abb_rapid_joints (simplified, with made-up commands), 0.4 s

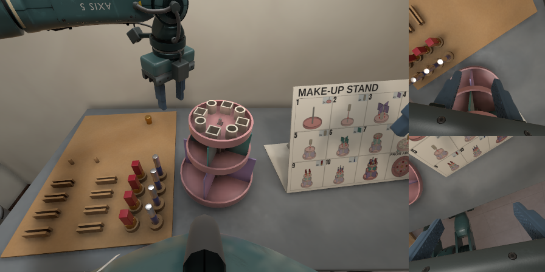R joints 137 80 -102 121 -64 115 -125, 302 -351 320, -1 -1 -100, -16 -99 1, 110. L joints 113 20 -104 84 -74 89 -70, 505 84 237, 8 9 -99, 75 -66 0, 48. Torso joints 317. Base. Camera 111 0 498, 71 0 -70, 0 -100 0
T_ROB_R: MoveAbsJ [137.2,79.6,-102.1,120.8,-63.7,115.3,-124.9], v10, fine, tool0;
T_ROB_R: g_MoveTo 110.0;
T_ROB_L: MoveAbsJ [112.9,20.1,-104.2,84.1,-74.4,89.2,-70.3], v10, fine, tool0;
T_ROB_L: g_MoveTo 47.8;
Set_torso [317.1];
Set_base [0.0,0.0,0.0];

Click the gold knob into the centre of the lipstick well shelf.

T_ROB_L: MoveAbsJ [107.6,22.6,-107.8,74.8,-83.4,83.2,-93.1], v300, fine, tool0;
T_ROB_L: g_MoveTo 43.3;
Set_base [0.1,0.0,0.0];
